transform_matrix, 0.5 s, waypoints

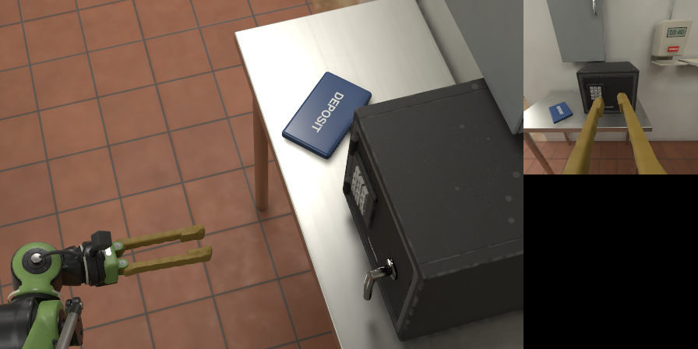R 594 76 1125, 71 -67 -20, -65 -74 17, 27. Camera 110 -323 2394, 44 25 -86, 49 -87 -1
matrix: 0.261 -0.653 0.711 0.594 -0.012 -0.739 -0.674 0.076 0.965 0.168 -0.200 1.125; gripper: 0.027

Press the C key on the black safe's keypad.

matrix: 0.339 -0.565 0.752 0.687 -0.117 -0.819 -0.562 0.055 0.934 0.103 -0.343 1.053; gripper: 0.000
